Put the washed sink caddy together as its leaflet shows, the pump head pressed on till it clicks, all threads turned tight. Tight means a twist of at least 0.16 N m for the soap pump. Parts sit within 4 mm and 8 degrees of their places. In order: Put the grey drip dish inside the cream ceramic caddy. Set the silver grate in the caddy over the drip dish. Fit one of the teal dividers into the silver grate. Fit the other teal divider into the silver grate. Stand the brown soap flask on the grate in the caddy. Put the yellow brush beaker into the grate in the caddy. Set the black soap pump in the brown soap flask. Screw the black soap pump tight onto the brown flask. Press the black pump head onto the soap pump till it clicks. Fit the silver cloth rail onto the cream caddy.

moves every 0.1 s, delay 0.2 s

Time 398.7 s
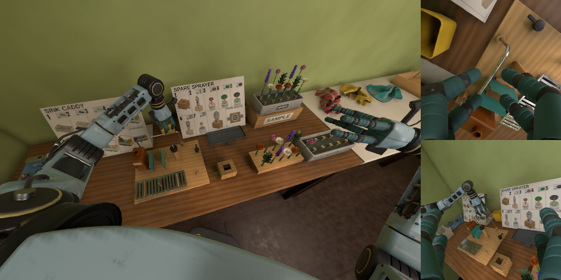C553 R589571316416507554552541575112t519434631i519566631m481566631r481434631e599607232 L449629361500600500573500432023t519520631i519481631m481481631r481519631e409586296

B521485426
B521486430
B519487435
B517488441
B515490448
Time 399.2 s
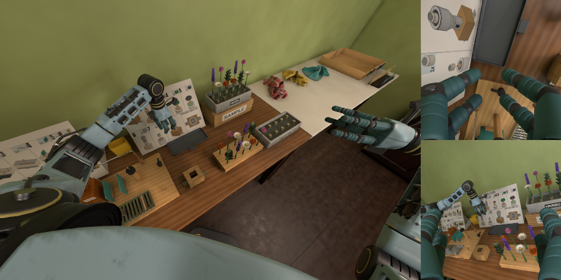C553 R588571316416507554552541575112t519434631i519566631m481566631r481434631e599607232 L449629361499600500573500432023t519520631i519481631m481481631r481519631e409586296

B513491456
B511493465
B508495473
B505497482
B503498491
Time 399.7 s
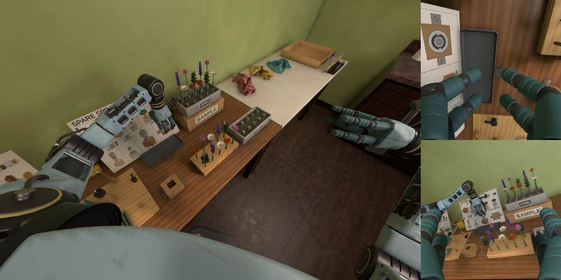C553 R588571316416507554552541575112t519434631i519566631m481566631r481434631e598607232 L448629361499600500573501432023t519520631i519481631m481481631r481519631e409586296

hold
hold
hold
hold
hold
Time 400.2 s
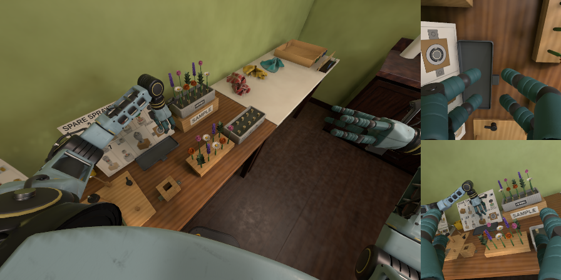C553 R589571317416507554552541575112t519434631i519566631m481566631r481434631e599607232 L449629361500600500573500432023t519520631i519481631m481481631r481519631e410586296

L500519499
L500538499500501500500
L500553498
L500558498500502500500
L500555498
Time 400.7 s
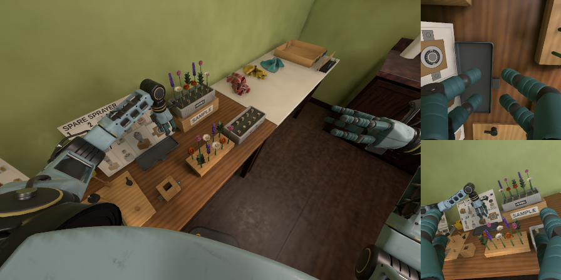C553 R588571317416507554552541575112t519434631i519566631m481566631r481434631e599607232 L449638361500600500573500431023t519520631i519481631m481481631r481519631e410589295

L501550498
L501539498501501500500
L500528498
L500516498
hold
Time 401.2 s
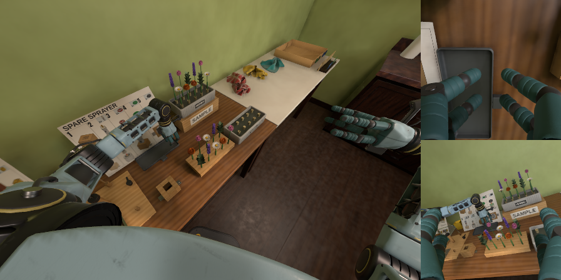C553 R588571317416507554552541575112t519434631i519566631m481566631r481434631e599607232 L449656361500600499571500430023t519520631i519481631m481481631r481519631e414594294

hold
hold
hold
L500510499
L500521498
L501528497
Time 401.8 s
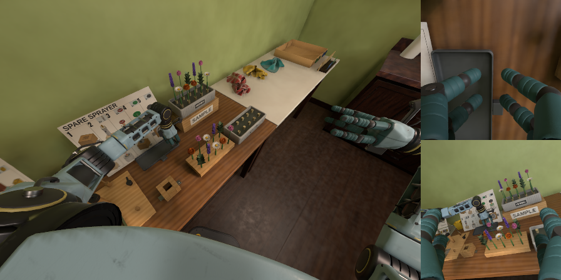C553 R588571317416507554552541575112t519434631i519566631m481566631r481434631e599607232 L449659361500600500571500430023t519520631i519481631m481481631r481519631e415595293

L501529497
L501526498
L500523498
L500515499
L499508499
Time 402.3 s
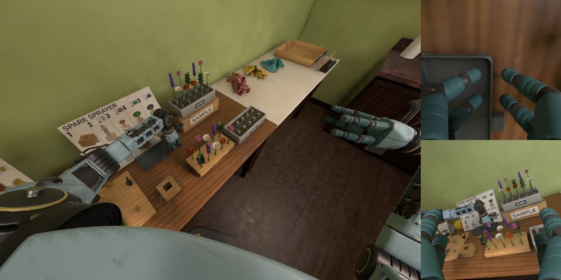C553 R588571317416507554552541575112t519434631i519566631m481566631r481434631e599607232 L449668361500600500571500430023t519520631i519481631m481481631r481519631e418597293

hold
Lt500494500i500505500m500505500r500495500
hold
Lt500494500
Lt500494500i500505500m500505500r500495500
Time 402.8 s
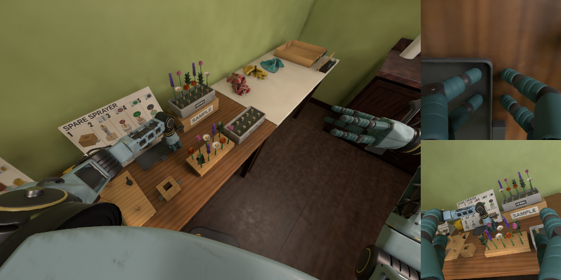C553 R589571317416507554552541575112t519434631i519566631m481566631r481434631e599607233 L449671361499600500571501430018t519517631i519482631m481483631r481517631e419598293

Lt500494500i500504500m500504500r500495500
Lt500496499i500504500m500504500r500495500
Lt500500499i500504500m500504500r500495500
Li500504500m500504500r500500499
Li500504501m500504501r500501500
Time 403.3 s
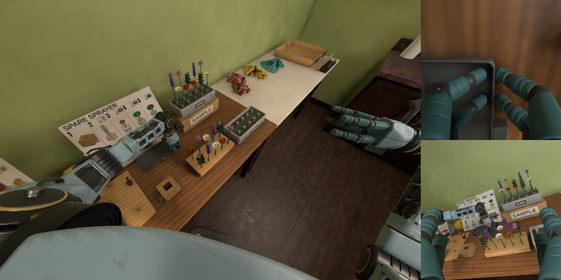C553 R588571317416507554552541575112t519434631i519566631m481566631r481434631e599607233 L449671361499600501571501430006t519511632i519488631m481488631r481511631e419598293

Lm500504500
Lt500496498i500504498m500504498r500492497
Lt500488495i500513493m500513493r500480491
Lt500482491i500522486m500521487r500472484
Lt500483492i500521487m500521487r500473484
Lt500485492m500521487
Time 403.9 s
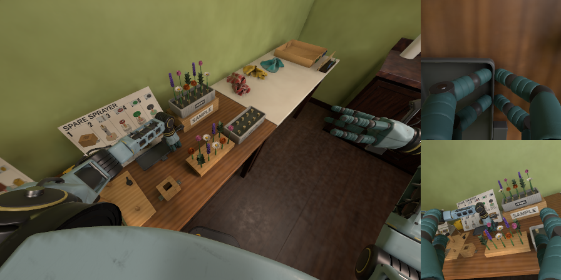C553 R589571317416507554552541575112t519434631i519566631m481566631r481434631e599607233 L449672361499600500571501430000t519510630i519494629m481494629r481509630e419598293

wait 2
L499499499
L499498499
L499496499
L499493499
L500488498
L501485497
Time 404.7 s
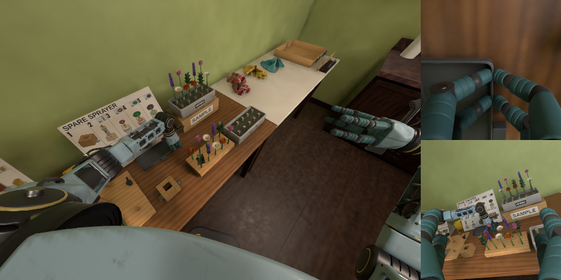C553 R589571317416507554552541575112t519434631i519566631m481566631r481434631e599607232 L449671361500600500571500430000t519508629i519495629m481495629r481508630e419598292

L501482497
L502482497
L502486498
hold
L500496499
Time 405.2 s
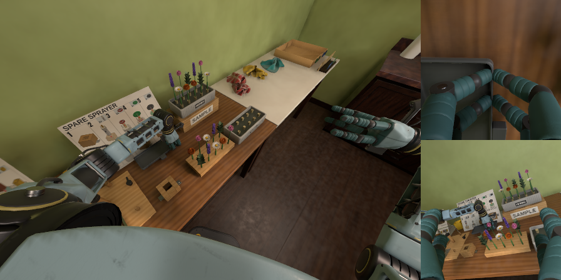C553 R589571317416507554552541575112t519434631i519566631m481566631r481434631e599607232 L450666360500600500571500430000t519508629i519495629m481495629r481508630e416597292

hold
hold
hold
L500488498
L500476498e492491503
L501463497
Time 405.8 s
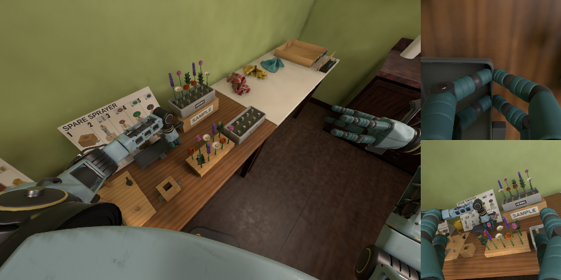C553 R588571317416507554552541575112t519434631i519566631m481566631r481434631e599607232 L450664360500600500571500430000t519508629i519495629m481495629r481508630e416597292

L503456496
L504451495
L505448494
L505447493
L505446493
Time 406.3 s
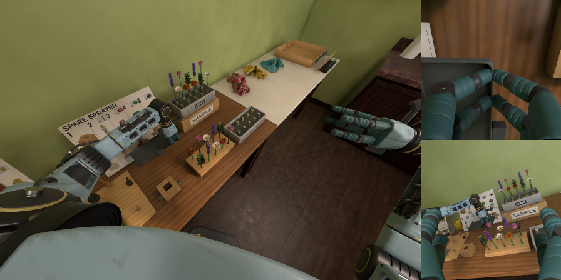C553 R589571317416507554552541575112t519434631i519566631m481566631r481434631e599607232 L451649359500600501571501430000t519508629i519495629m481494629r481508630e411592293

L505450494
L505455494
L503465495
L502475496
L501485498
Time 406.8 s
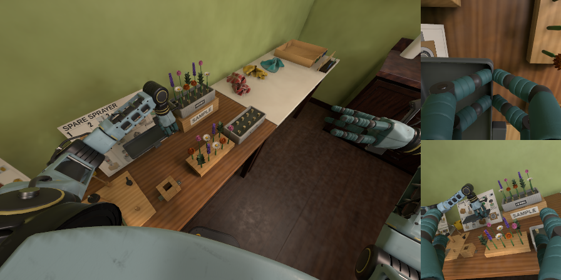C553 R589571317416507554552541575112t519434631i519566631m481566631r481434631e599607232 L453630357500600501571501430000t519508629i519495629m481494629r481508630e409588295

hold
hold
hold
hold
B499500502
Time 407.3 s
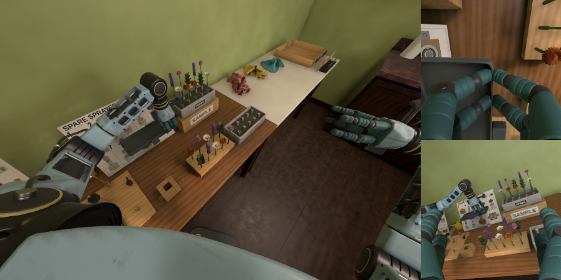C553 R589571317416507554552541575112t519434631i519566631m481566631r481434631e599607232 L454625356500600500571500430000t519508629i519495629m481494629r481508630e410587296

B498501508
B495503517
B492505527
B489507535
B486508543
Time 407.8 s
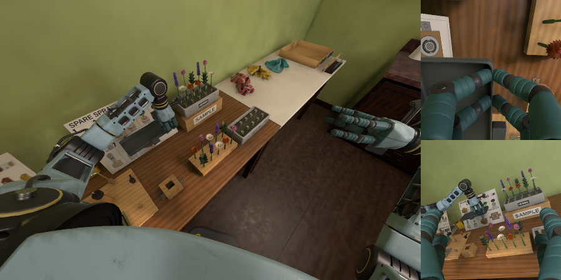C553 R588571316416507554552541575112t519434631i519566631m481566631r481434631e598607232 L453625356499600500571500430000t519508629i519495629m481494629r481508630e409587295

B483509551
L499499498 B481509558
Lt500486493i500520488r500474483 B480510564
B478511570
B476512574
